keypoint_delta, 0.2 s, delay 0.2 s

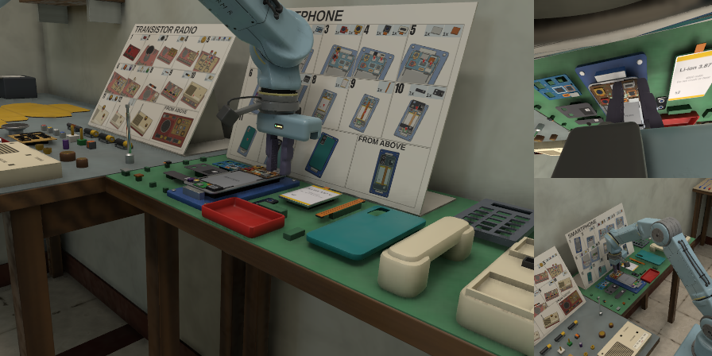R 21 187 730, 0 100 0, 72 0 -69, 19. Camera 222, 1 28 96, 100 -4 0

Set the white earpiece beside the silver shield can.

R501501500508500491491500508
